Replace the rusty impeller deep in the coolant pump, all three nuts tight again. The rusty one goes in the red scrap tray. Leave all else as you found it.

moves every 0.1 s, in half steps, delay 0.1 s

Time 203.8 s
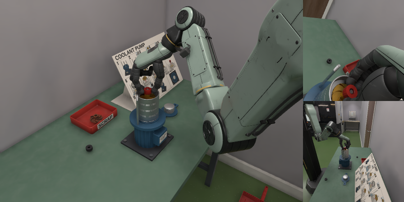C536 R498609416500600500401500510023t520535649i531576651m508578650r486548579e545592344

Rt500499500i500499499m500496500
R500500500500506500500m500495500
R500500500500536500500t500502500i500498500m501500500
R502500499500568500500t502523493i498488496m500492496r500500498
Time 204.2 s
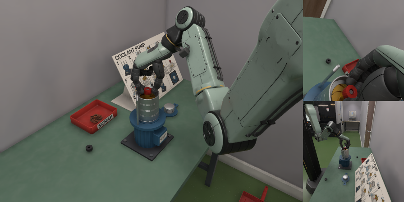C536 R498609416500600500401500516023t520533649i531576650m508574650r486548579e545593343

R500498497502580499500t505542482i497478492m499483491r500500496
R499498498502582499500t508553471i495471487m498475486
R497498500503578500500t509551473r500500496
R497496500503576500500t510551472i496470487r500500497
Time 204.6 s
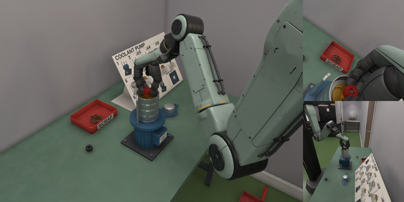C536 R498610416500600500428500569018t518537648i527576650m508573649r486548576e546596330

R499496498500574500500m498476487r500500497
R497498500500574500500r500501497
R493498498501562502500
R490496497503532500500t517548474i490473488m498480489r500501497
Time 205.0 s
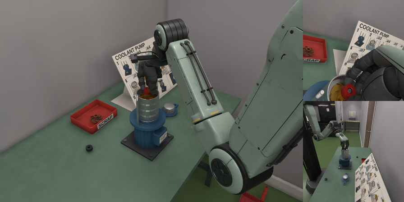C536 R499610416500600500480500598010t510542646i537572649m509570648r486549571e546597323

hold
R491494502498500501500t522545475i488474488m500483491r500501497
Rt524545475i484470486m503486494
R490494503t525545474i484468485r500502498
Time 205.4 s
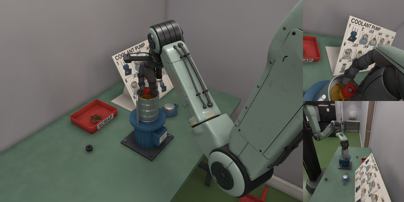C536 R500610415500600500484500599000t508547645i540570649m505561644r486550568e545597322

Rt516529488i487477491m501491496r500501500
Rt502506498i500493497m499498498r500499501
Rt499500499i504497498m498501499
Ri504498498m499502499
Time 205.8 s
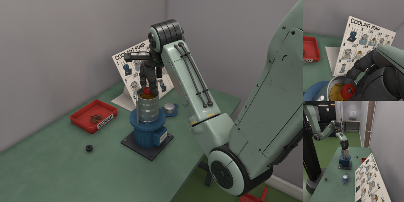C536 R499610416500600500484500599002t506545645i539572650m505561645r486550569e545597323

Rt501500499i502500499
R492496499m499501499
Rt506495501i499505500m499507501r500500503
Rt511489503i496508500m500516503r500499506
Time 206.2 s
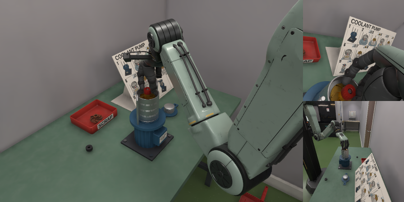C536 R499609416500600500484500599007t506542645i540573649m503565645r486550569e545597323

R492498499499488498500t516484504i495510501m503523504r500499507
R494500499499458498500t516486503i494507501m503519504r500499507
R501500502500436500500t509492502i495504501m504507502r500500505
R504500502501428502500t500500501i496501500m502498501
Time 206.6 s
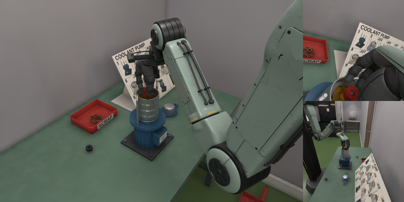C536 R498609416501600500457500590041t523525649i533583650m507588650r486548578e546597324

R503498500500426500500t496503500
R500500500498424501500t496504499r500500501
R500500500498422501500
R501500502500418500500
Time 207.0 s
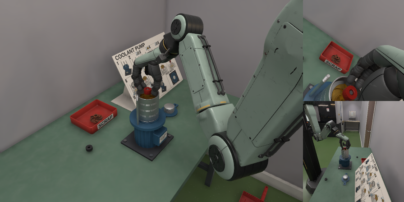C536 R498609415500600500419500558035t520529649i531583650m508583650r486549579e546596330

R501498502498416501500
R501498502498438501500
R501498502498474501500
hold
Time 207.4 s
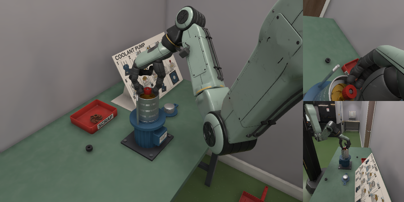C536 R498609416500600501401499510035t519529648i531583650m508583650r486549580e545593344

hold
Rt500499500i500501500
R500502500t500502500i500497500m500496500
R500504500t500503500i500496500m500495500
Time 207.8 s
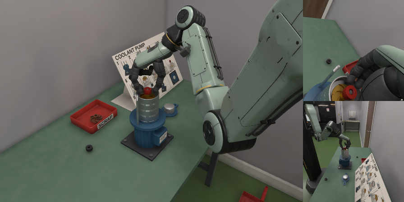C536 R498609416499600500401499511035t519529648i531583650m508583650r486548580e545592344

Rm500495500
Rt500503500i500496500m500495500
Rt500503500i500496500m500495500
Rt500503500i500496500m500495500
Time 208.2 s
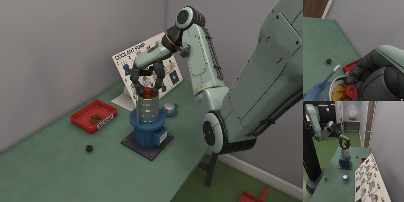C536 R498609416500600500401500511026t519533648i531578650m508577650r486548580e545593343

Rt500503500i500496500m501500500
R500500500500504500500t500503500i499500500
R500500500500534500500t501509498i499496499m500494498r500500499
R500500500500564500500t503528490i497486495m499484493r500500497
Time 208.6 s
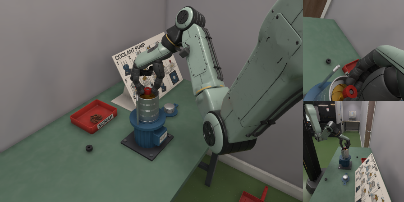C536 R498609416500600500402500522022t519535648i531576650m508575650r486549580e546593341

R499500498502576499500t505540482i497479492m498479490r500500496
R499500498502580499500t507544479i496477490m498479489
R499498498500578500500t508547476i496475489m499477488r500500497
R497498500501576502500t510549474i496473488m500478488r500500497
